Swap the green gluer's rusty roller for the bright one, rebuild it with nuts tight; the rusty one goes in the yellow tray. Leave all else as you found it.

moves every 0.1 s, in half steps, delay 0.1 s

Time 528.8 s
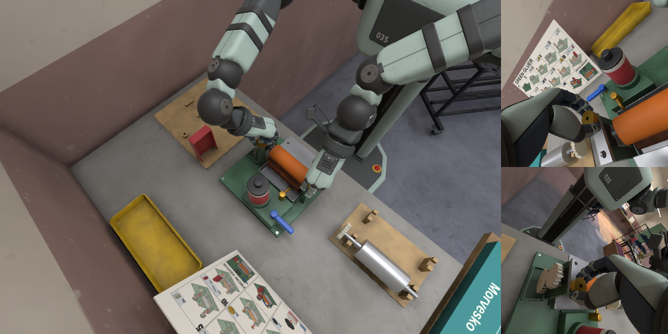C564 R498642337501600499596500529019t513523604i520554605m505555605r491537546e509577393 L527643305500600500543500590019t515477604i520446605m505445606r492464547e592548329

R508498500501476501500 L509502503500474500500
hold
L507500504t499486496i498510497
R506498503 L504498501500500500500
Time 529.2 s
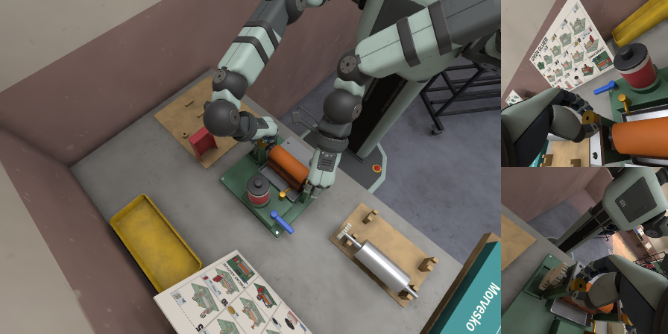C564 R498642337500600500588500547019t513522605i520554605m505555605r491537546e513583387 L527643304499600500524501597019t515477604i520446605m505445605r492464547e585550335

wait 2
Lt498486496i499509497
Rt499515496i499492498m500493498 Lt498488496i499507497m500509496
R507498501t500506498i500497499m500497499 L507500501t499495499i499503499m500504499
R508498500t500499500i500501500m500501500 L509502503501502496500t501500500i499500500m499500500
